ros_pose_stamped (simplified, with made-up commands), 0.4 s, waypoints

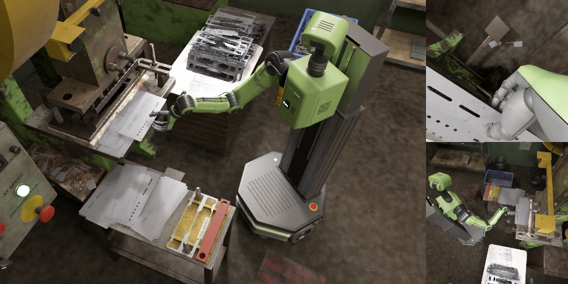R 578 -396 764, 74 -63 -22, -10 22 -97, 30, tips 15 22 125, 21 66 126, 4 66 125, -12 67 121. Base. Camera 852 659 1978, -30 -53 -79, -88 48 1
pose: {position: {x: 0.5779, y: -0.3964, z: 0.7639}, orientation: {x: -0.288, y: 0.726, z: -0.552, w: 0.291}}
gripper: {position: 0.0295}
thumb: {thumb_x: 0.0150, thumb_y: 0.0216, thumb_z: 0.1246}
index: {index_x: 0.0212, index_y: 0.0659, index_z: 0.1256}
middle: {middle_x: 0.0039, middle_y: 0.0664, middle_z: 0.1251}
ring: {ring_x: -0.0122, ring_y: 0.0671, ring_z: 0.1213}
base: {forward: 0.0000, left: 0.0000, turn_left: 0.000}

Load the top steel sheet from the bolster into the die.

pose: {position: {x: 0.5779, y: -0.3962, z: 0.7641}, orientation: {x: -0.288, y: 0.727, z: -0.552, w: 0.291}}
gripper: {position: 0.0126}
thumb: {thumb_x: 0.0150, thumb_y: 0.0310, thumb_z: 0.1247}
index: {index_x: 0.0212, index_y: 0.0562, index_z: 0.1257}
middle: {middle_x: 0.0039, middle_y: 0.0583, middle_z: 0.1251}
ring: {ring_x: -0.0122, ring_y: 0.0607, ring_z: 0.1213}
